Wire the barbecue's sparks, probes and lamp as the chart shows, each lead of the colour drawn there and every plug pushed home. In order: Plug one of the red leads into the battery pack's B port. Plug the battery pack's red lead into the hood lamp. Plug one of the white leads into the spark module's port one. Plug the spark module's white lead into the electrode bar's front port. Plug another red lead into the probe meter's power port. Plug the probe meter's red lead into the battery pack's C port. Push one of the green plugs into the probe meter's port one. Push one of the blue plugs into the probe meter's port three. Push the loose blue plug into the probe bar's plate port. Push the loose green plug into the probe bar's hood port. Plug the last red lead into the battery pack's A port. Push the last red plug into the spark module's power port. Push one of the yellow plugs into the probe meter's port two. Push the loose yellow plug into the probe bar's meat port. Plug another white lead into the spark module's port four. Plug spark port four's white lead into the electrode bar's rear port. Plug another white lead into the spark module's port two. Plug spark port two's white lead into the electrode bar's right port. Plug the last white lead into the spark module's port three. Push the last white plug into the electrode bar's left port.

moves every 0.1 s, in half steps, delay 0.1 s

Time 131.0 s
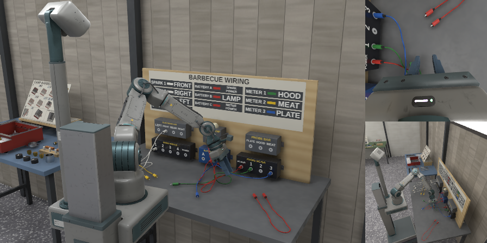C515 R551667653543588479454501411032e449573664

R417496476499572501500e438558522
R416496478499572501500
R416496478499572501500
R419498478499570501500
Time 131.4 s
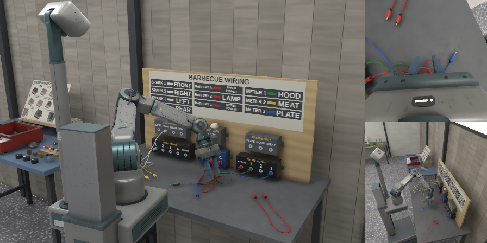C515 R533666648527588460416501446032e435585669

R423506476500566503500
R436516475499554501500
R458528479499536501500
R479530484500518500500
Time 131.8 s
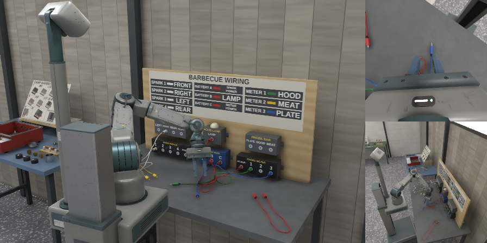C515 R517667643506588453401501489032e430589669

R492524488e503518506
R497516494500502500500
R500512497
hold
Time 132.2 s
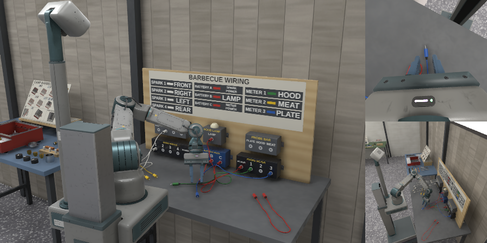C515 R514672640502588453400501498032e430593671

R500502497
hold
hold
hold
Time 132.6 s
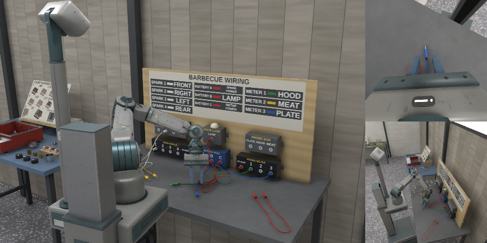C515 R515673640502588453400501498032e431593671

R500514494
R499530487500498503500
R501544480
R501546480501498501500
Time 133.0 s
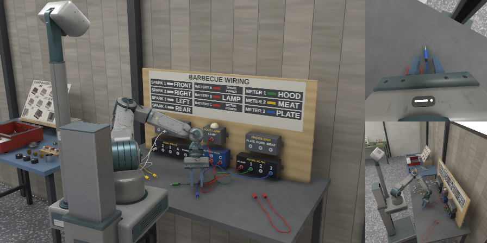C515 R515677638501588453400500497032e432594671

R501538483
R499526490
R500514494
R500508497
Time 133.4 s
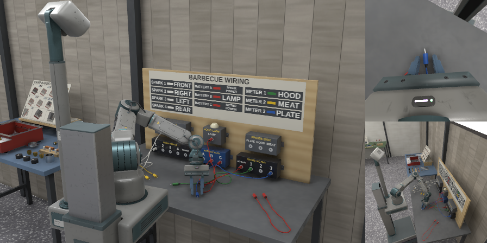C515 R515685635501588453400499496032e434598672

hold
hold
R500502500500500500468
hold
hold
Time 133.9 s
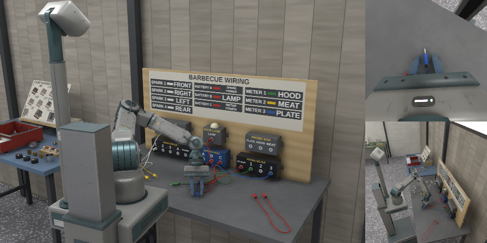C515 R515685635502588453400500496015e434598672

hold
hold
hold
R499482501
R501460507499496501500e485486495
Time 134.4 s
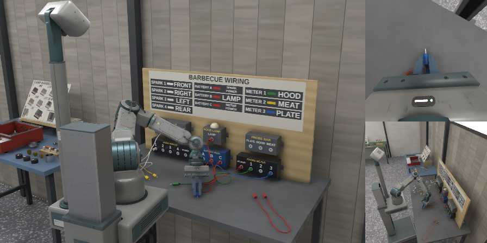C515 R515685635502588453400500496013e434598672

R509432516500482500500
R518418522500466500500
R528422521500450500500
R535438520500438500500
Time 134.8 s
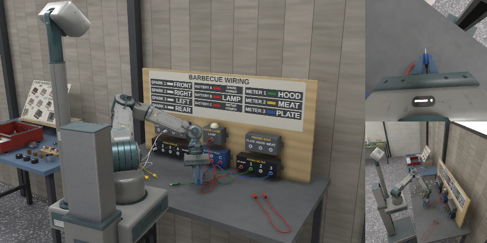C515 R517670638510588454402500479013e430591670

R538448520500434500500
R539452521500432500500e487440471
R543458523500432500500
R545466524501432499500
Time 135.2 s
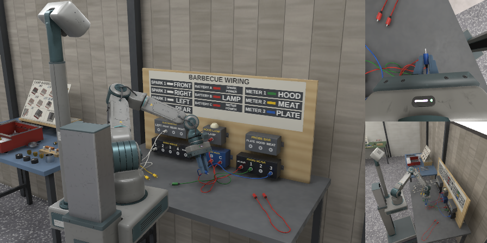C515 R525659643530588464424499435013e426577664

R549472526501432499500
R550478527501432499500
R553486530500432500500
R556492530500432500500
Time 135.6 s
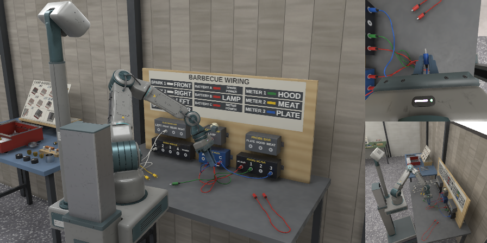C515 R536654648544588483464500407013e432561655

R558496533501430499500
R558496533503432500500
R556492533503434500500
R553488530503436500500e607458413
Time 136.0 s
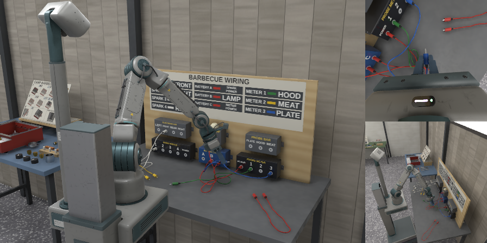C515 R548653655547588506513499401013e454545640

R550484530503436500500e599474418
R551484531501438501500e596486421
R554480531500436500500e589496428
R557476534503434500500e583508442
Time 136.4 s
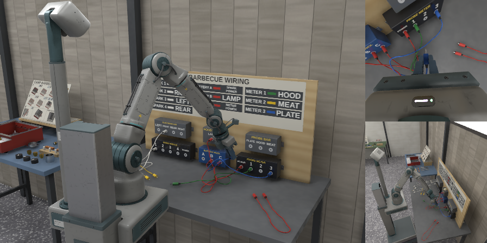C515 R560651661539588526556499417013e475538623

R557480546503442500500e572522471
R559490560501456501500
R550500560501474501500
R535504546501488501500
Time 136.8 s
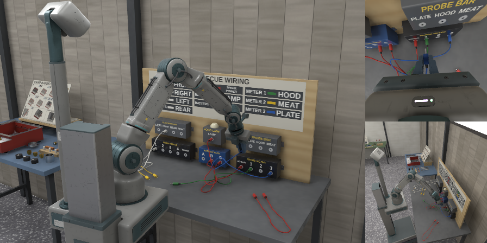C515 R572647671527588539583499444013e490543617

R520504530
R512504522
R508504514
R505500509
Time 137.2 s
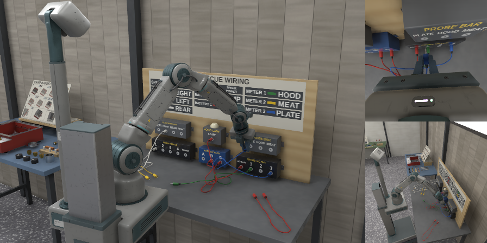C515 R576648677525588540585500447013e495548621

hold
hold
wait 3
R505498506
R508496512500498500500
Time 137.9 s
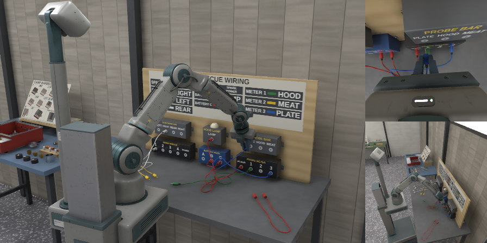C515 R577648678526588540584500446013e495549622

R509498516
R511500517
R512500519
R511500517
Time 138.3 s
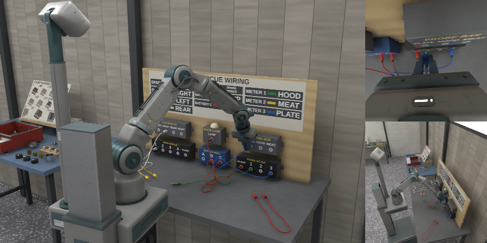C515 R579647681525588540585500447013e496551624

R512500519
R516500523
R516502523
R515502522
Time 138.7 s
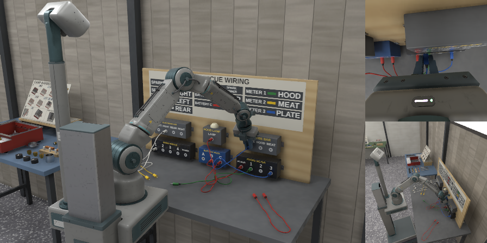C515 R581647684524589540585500447013e497554626

hold
hold
R507502510
R503502506
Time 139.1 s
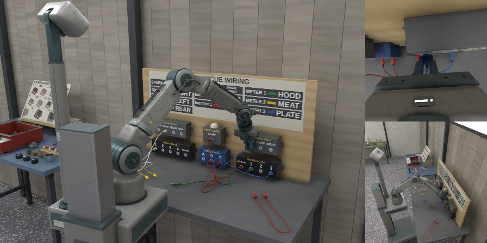C515 R581647685524589539585500447013e498555627

R503502503
hold
hold
R501500501500500500500
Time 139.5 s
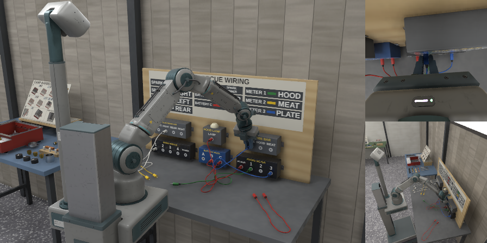C515 R581647685525588540585500447013e497554627

hold
hold
hold
R500500500
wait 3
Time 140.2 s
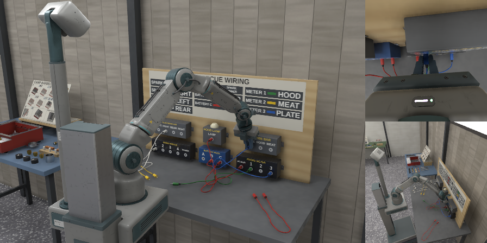C515 R581647685525589539585500447013e497554627

R500500500500500500519
hold
hold
hold
R499496499
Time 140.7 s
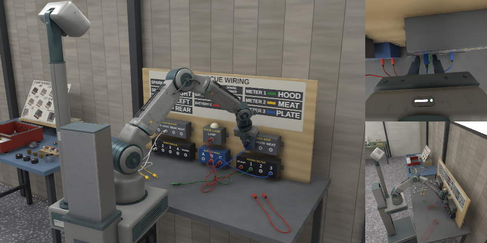C515 R581647685525589539585500447032e497554627

R493480493501498499500
R482468484501492499500
R454472474500474500500
R424488472500452500500
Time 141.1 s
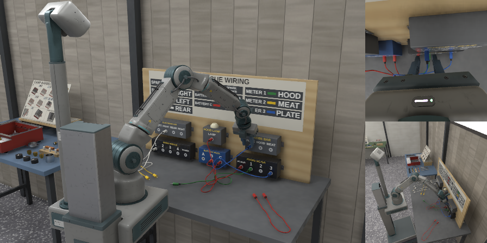C515 R578643683524588541587499451032e496551624

R409508473500438500500
R403522476500430500500
R403530479501428501500
R402530477501428501500
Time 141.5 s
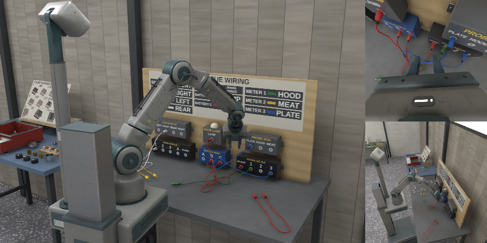C515 R559645677503588547600499495032e495544613

R400530476500428500500
R400532476500426500500
R402532477500426503500e506504500
R403532476500428503500
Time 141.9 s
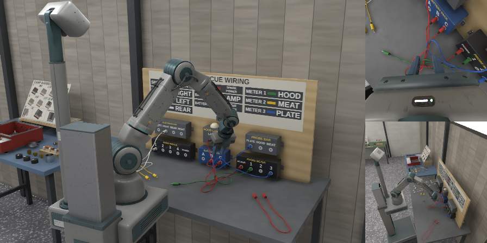C515 R539652672479588542589499546032e497543607

R402532477500428500500
R403532476500428500500
R403530476500430500500
R403532476500430500500
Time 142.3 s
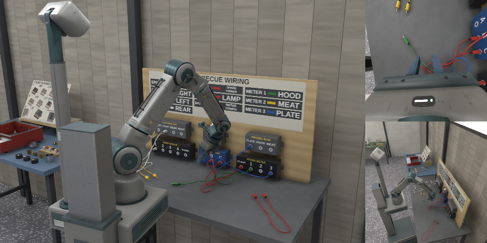C515 R518659667460588525553500585032e497544609

R410536477500436500500
R423542482499446501500
R445542488499466501500
R465538495500482500500
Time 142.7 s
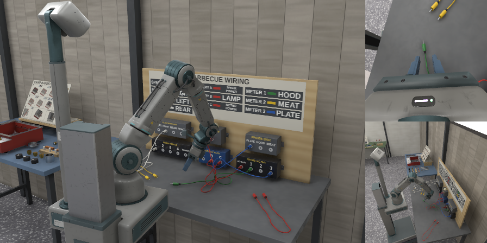C515 R500667663453588506512500599032e497546613

R482528498
R489520500
R494512500
R497506500
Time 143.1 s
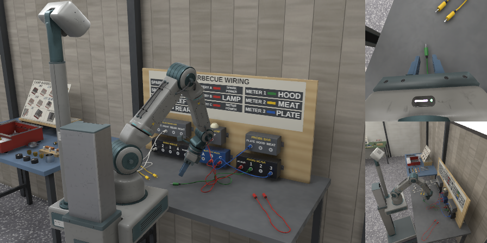C515 R496673662453588504507500600032e499549616

hold
hold
hold
R493516501
R483534502
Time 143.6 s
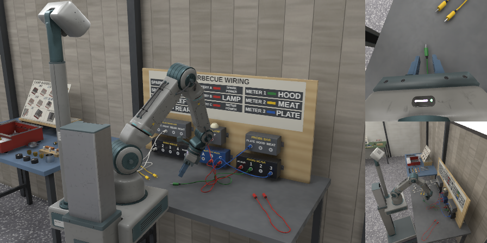C515 R496673662453588504508500600032e499549617

R476548503500498500500
R477550502
R482542501
R489530500
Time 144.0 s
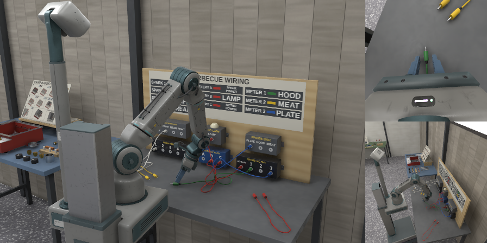C515 R492682663453588503507500600032e502554621

R494516500
R497508500
R499504501
hold
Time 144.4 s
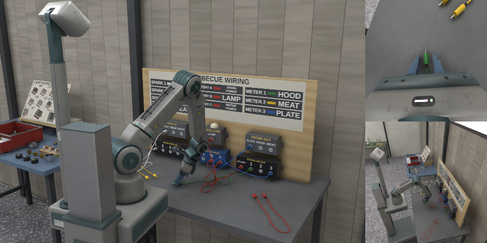C515 R490687663453588503507500600032e504557622

hold
R499504501500500500468
hold
hold
hold
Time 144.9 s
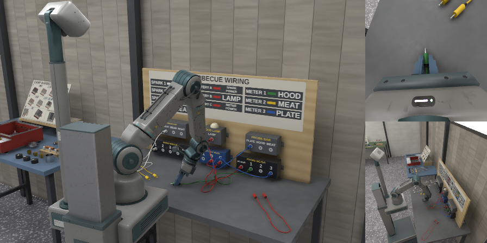C515 R490687663453588503507500600012e504557622

hold
hold
R503484500e487486498
R510460499500504500500
R527430497499514499500
